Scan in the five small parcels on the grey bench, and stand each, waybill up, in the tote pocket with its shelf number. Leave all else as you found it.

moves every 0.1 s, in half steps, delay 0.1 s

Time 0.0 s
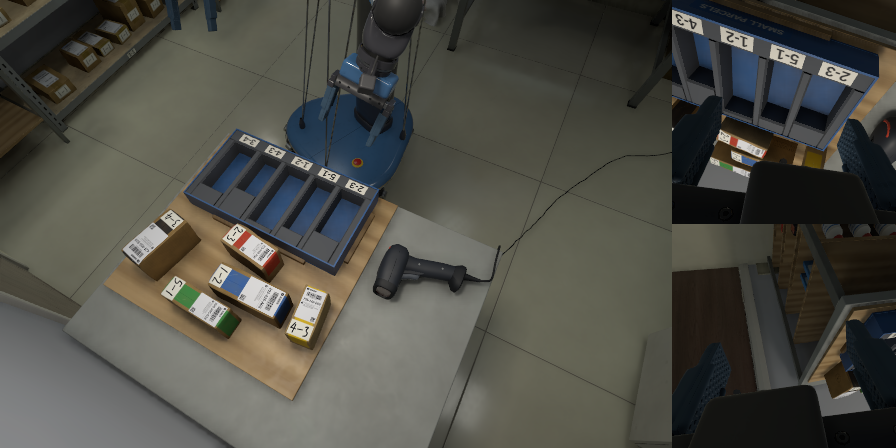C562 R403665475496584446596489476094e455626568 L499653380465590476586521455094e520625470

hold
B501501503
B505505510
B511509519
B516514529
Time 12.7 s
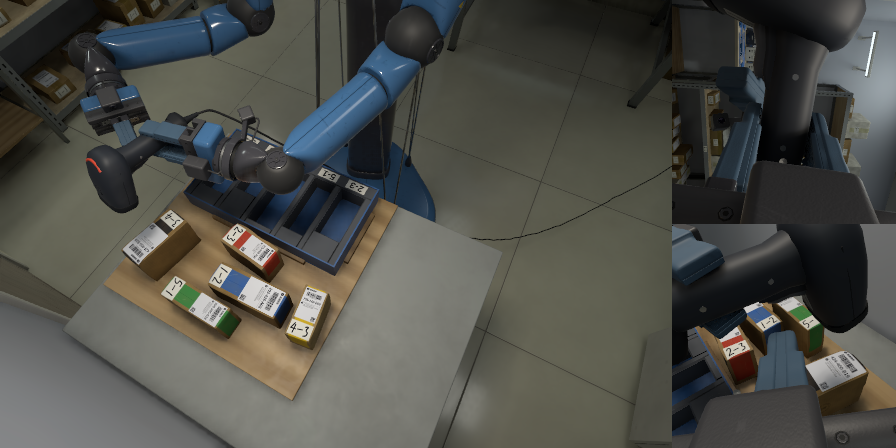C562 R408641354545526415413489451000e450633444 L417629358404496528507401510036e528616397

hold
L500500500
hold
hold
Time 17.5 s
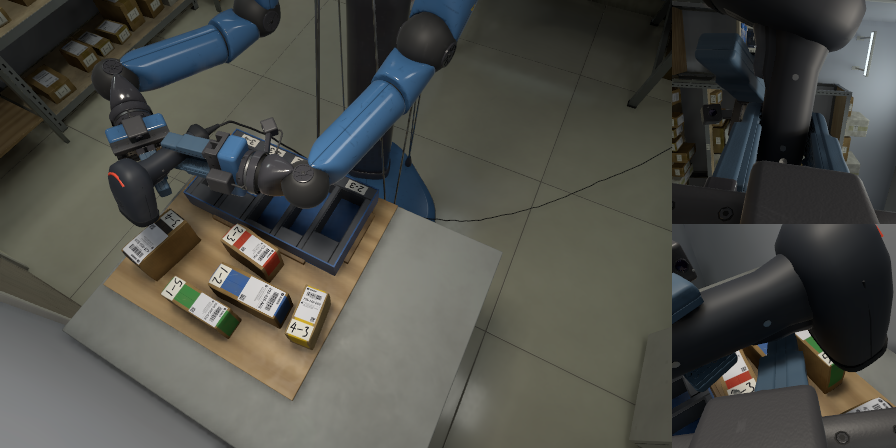C562 R429642333545526415414489451000e455633444 L434630346404496528507401510036e536618393

R580502446 L579498444
R579502447 L576498444
R577502448 L575500446
R573500450 L570500450
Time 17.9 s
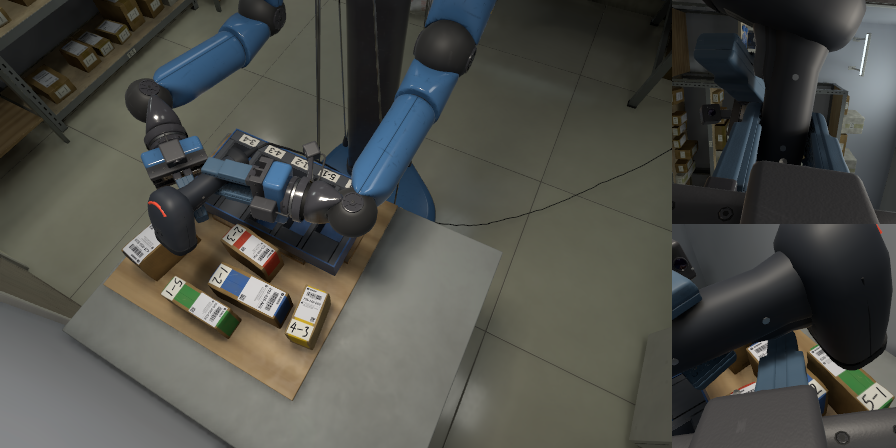C562 R445643322545526415414489451000e456633443 L449630336404496528507401510036e543616387

R558496463 L556498460
R542492478 L538498471
R523486493 L518500487
R508482503 L504498499
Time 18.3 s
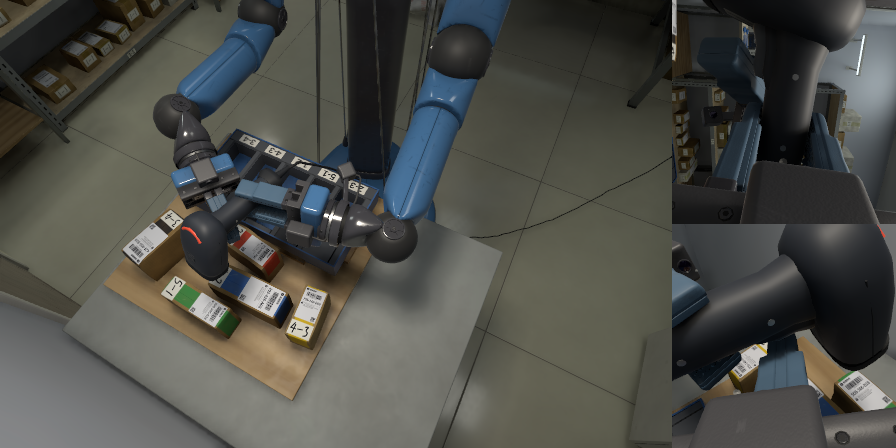C562 R456641315545526415413489451000e456633440 L460631327404496528507401510036e546614383

R503488506
R501494504
hold
hold
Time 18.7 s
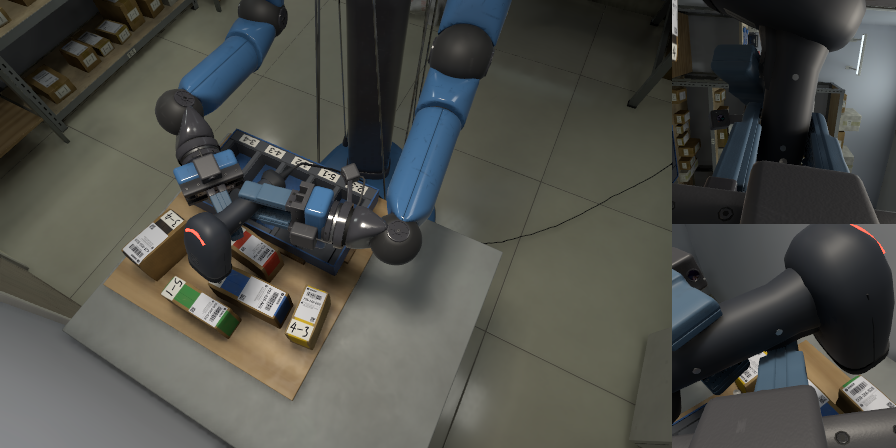C562 R457640316545526415413489451000e457633441 L460630328404496528507401510036e546615383

hold
hold
hold
hold
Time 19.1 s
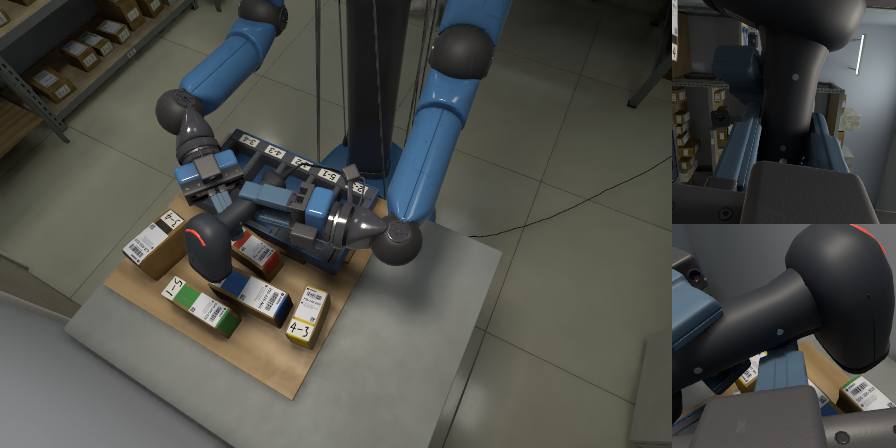C562 R457640316545526415413489451000e457633441 L460630327404496528508401510036e546615383

hold
L500500500
hold
hold
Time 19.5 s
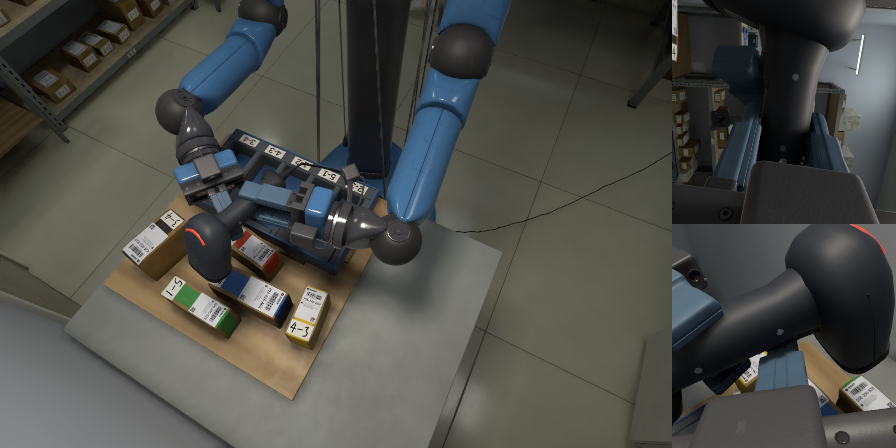C562 R457640316545526415413489451000e457633441 L460630327404496528508401510036e546615383

hold
hold
hold
hold
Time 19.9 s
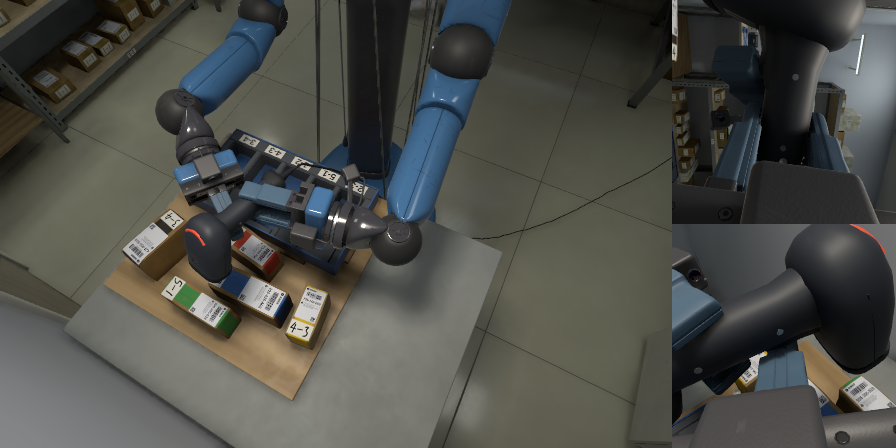C562 R457640316545526415413489451000e457633441 L460630327404496528508401510036e546614383

hold
hold
hold
hold
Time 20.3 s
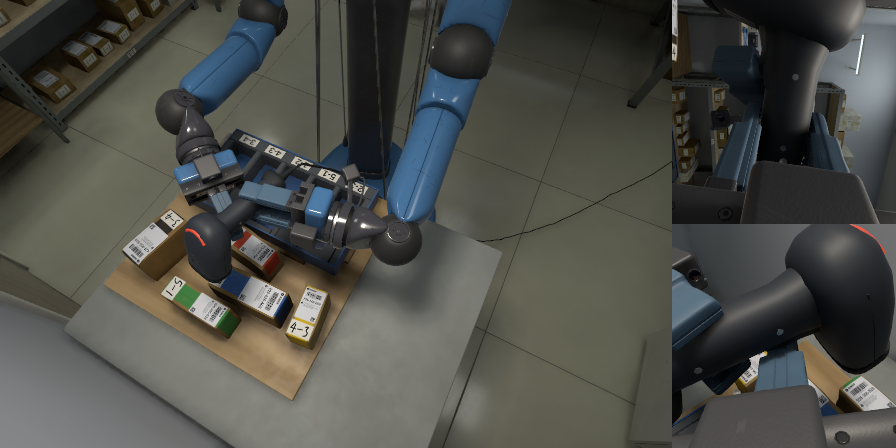C562 R457640316545526415413489451000e457633441 L460630327404496528508401510036e546614383

R510510517 L513502520
R524522538 L528502545
R540518561 L543502569
R551510580 L554498583
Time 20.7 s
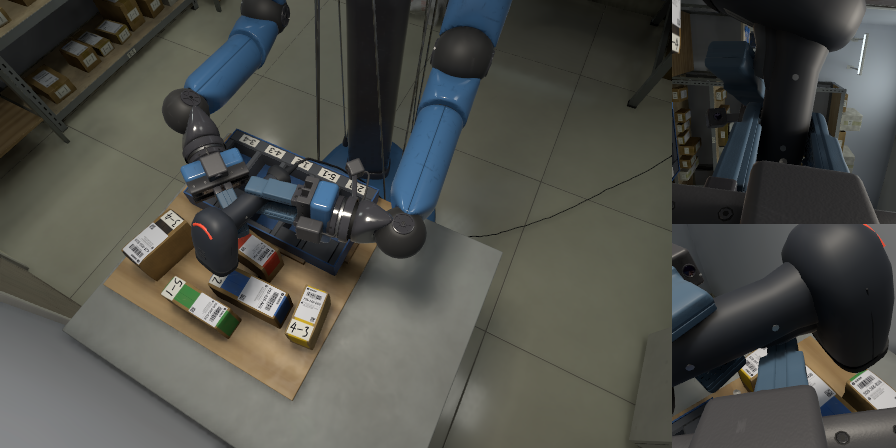C562 R460643321545526415413489451000e460633450 L464631334404497528506401510036e551622394

R558506588 L558500588
R554504583 L554500583
R544500566 L541500566
R530494545 L528500545
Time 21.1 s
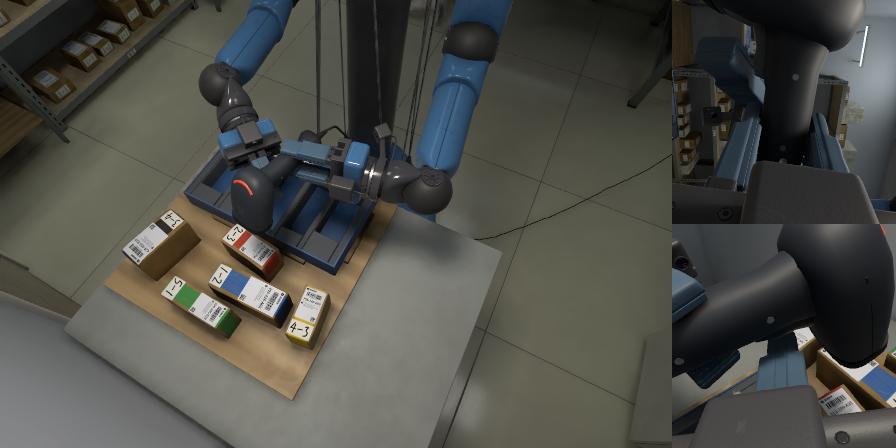C562 R472644339545526414413489451000e464631469 L477632352404497528506401510036e559630413

R517488525 L515502522
R508484512
hold
R503496500
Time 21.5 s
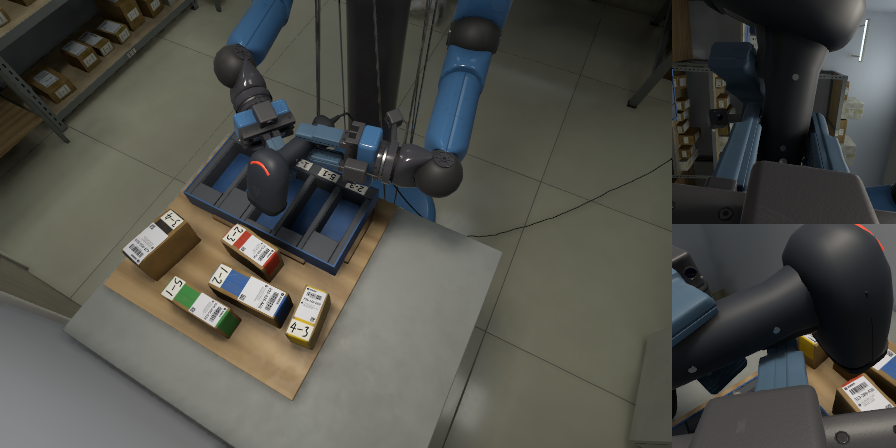C562 R476641345545526415413489451000e464630473 L479632356404496528507401510036e560631416

hold
R500496500
hold
L499500501
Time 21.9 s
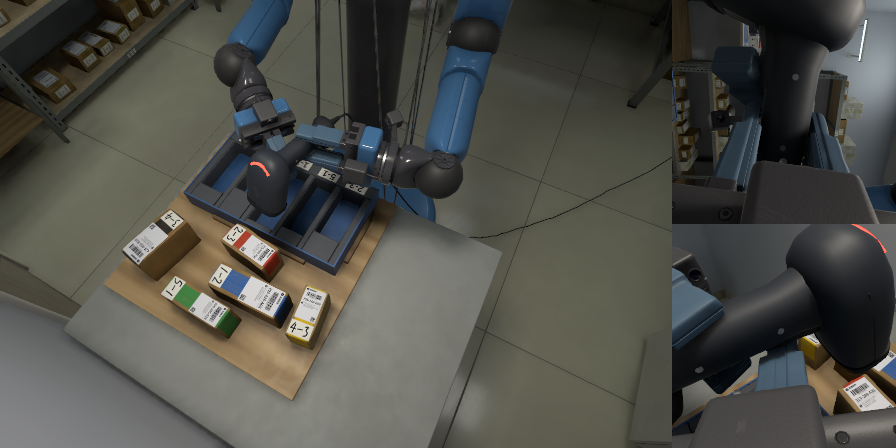C562 R476641345545526415414489451000e464630473 L479632356404496528508401510036e560631416

hold
hold
hold
hold
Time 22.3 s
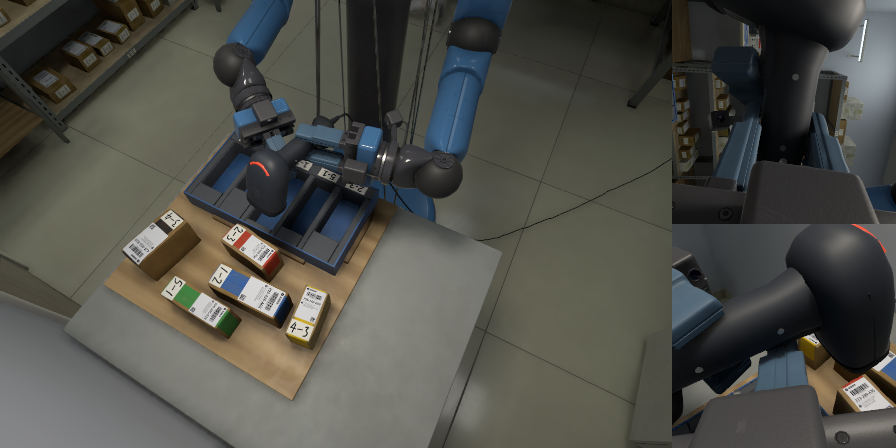C562 R476641344545526415414489451000e464630473 L479632356404496528507401510036e560631416

hold
hold
hold
hold
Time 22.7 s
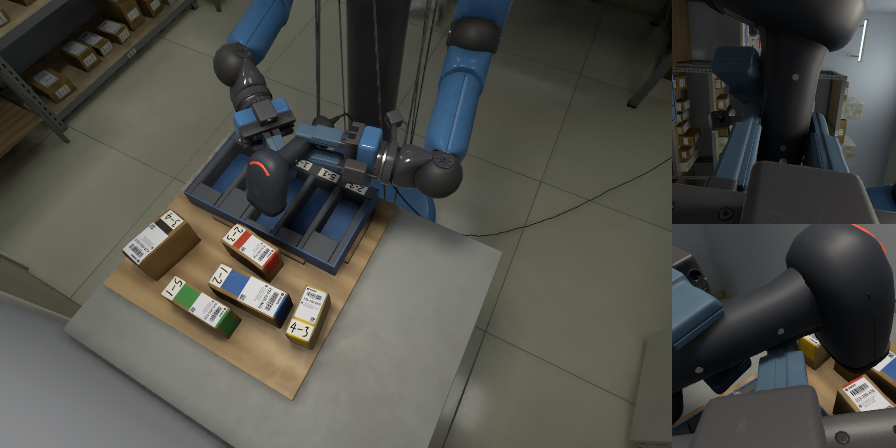C562 R476641344545526415414489451000e464630473 L479632356404496528508401510036e560631416

hold
hold
hold
hold
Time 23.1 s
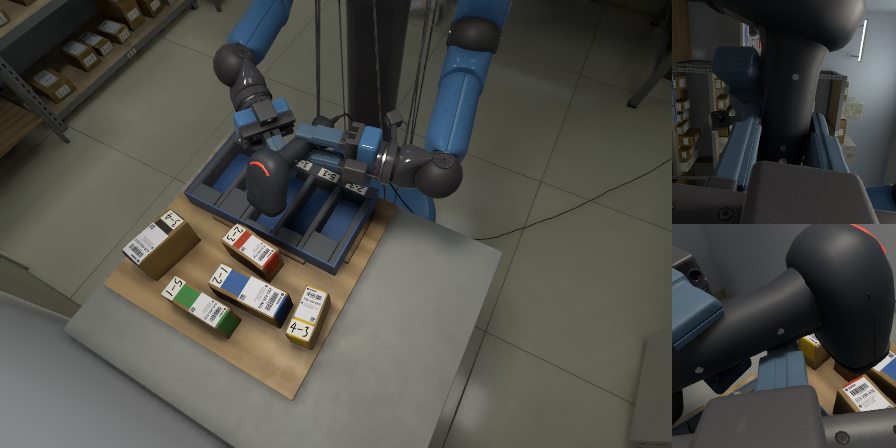C562 R476641344545526415414489451000e464630473 L479632356404496528508401510036e560631416

hold
R504510472 L505500476
R508520441 L512502448
R514520417 L518502422
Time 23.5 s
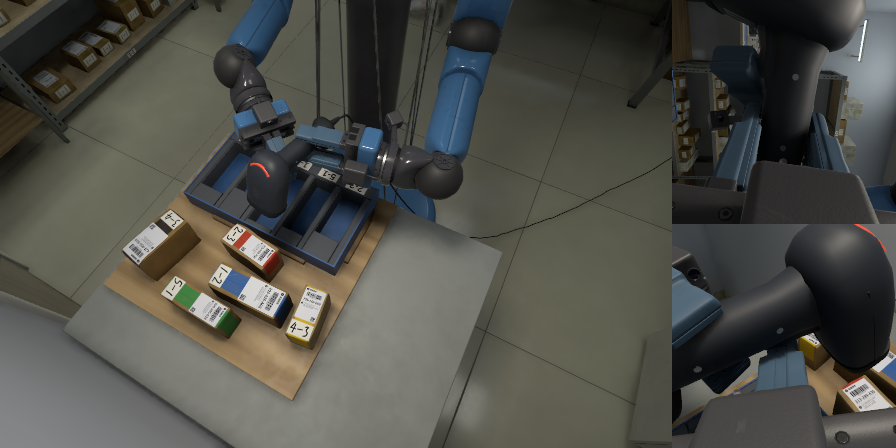C562 R476642340545526414413489451000e462632467 L480632353404496528507401510036e559630411

R519512407 L520500409
R519502423 L518500422
R515494451 L514498447
R509484483 L507496478
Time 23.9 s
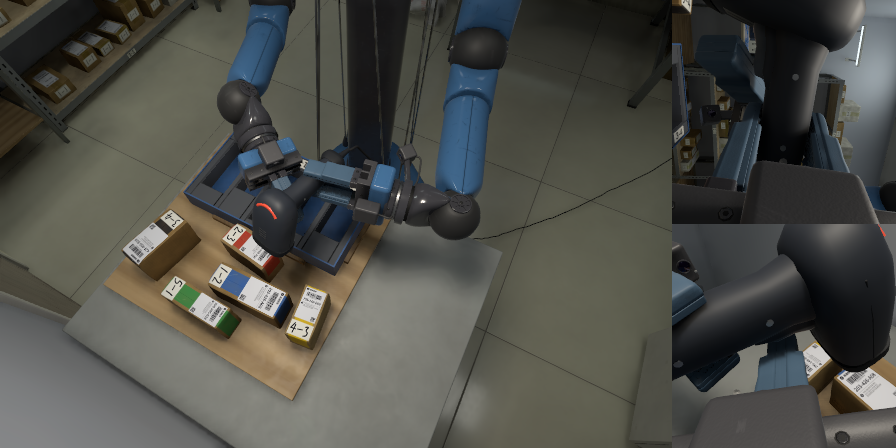C562 R480644321545526415414489451000e460633452 L484633334404496529507401510036e558624395

R507480505 L501496499
R502486509
hold
hold
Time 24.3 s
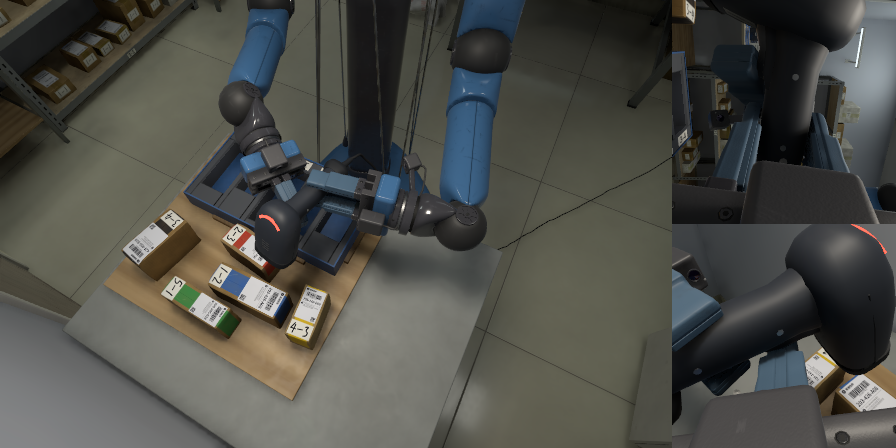C562 R481641322545526415413489451000e460633451 L485632334404496528507401510036e558624395

L500502497
hold
hold
hold
